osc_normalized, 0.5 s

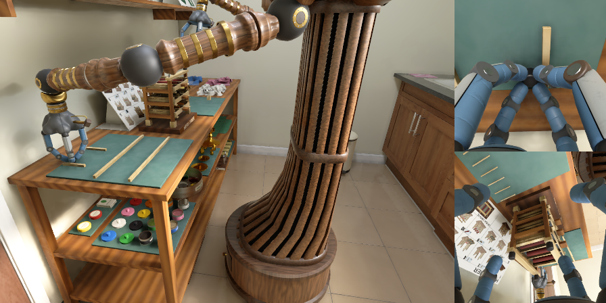R 517 -458 1178, 12 23 -97, -28 94 19, 140, tips 0 -80 179, 79 0 179, 0 79 179, -79 0 179. L 858 309 836, 0 0 -100, -64 77 0, 17, tips 0 19 178, 19 0 179, 0 -18 179, -18 0 179. Base. Camera 164 1143 1302, 10 -89 -44, -99 -11 0

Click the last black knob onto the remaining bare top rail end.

[0.000, 0.000, 0.000, 0.000, 0.000, 0.000, -0.43, 0.000, 0.000, 0.000, 0.000, 0.000, 0.000, 0.000, 0.000, 0.000, 0.000, 0.000, 0.000, -0.019, -0.076, 0.006, 0.000, 0.000, 0.000, 0.97, 0.000, 0.000, 0.000, 0.000, 0.000, 0.000, 0.000, 0.000, 0.000, 0.000, 0.000, 0.000, 0.000, 0.000, 0.000]
